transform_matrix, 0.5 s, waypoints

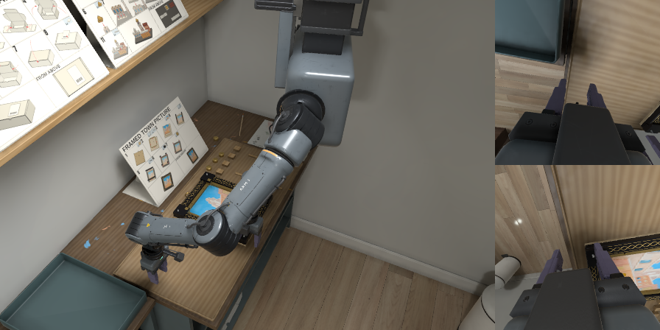R 174 153 79, 0 0 -100, 96 -29 0, 62. L 451 364 104, 0 0 -100, -30 -95 0, 42. Base. Camera 62 1143 1370, 9 -73 -68, -99 -14 2
right matrix: 0.290 0.957 0.001 0.174 0.957 -0.290 0.001 0.153 0.001 0.001 -1.000 0.079; gripper: 0.062
left matrix: 0.954 -0.298 0.002 0.451 -0.298 -0.954 -0.001 0.364 0.002 0.001 -1.000 0.104; gripper: 0.042
base: 0.000 0.000 0.000

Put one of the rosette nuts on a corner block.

right matrix: 0.504 0.864 0.001 0.244 0.864 -0.504 0.004 -0.032 0.004 -0.001 -1.000 0.080; gripper: 0.046
left matrix: 0.954 -0.298 0.001 0.451 -0.298 -0.954 -0.001 0.364 0.002 0.001 -1.000 0.104
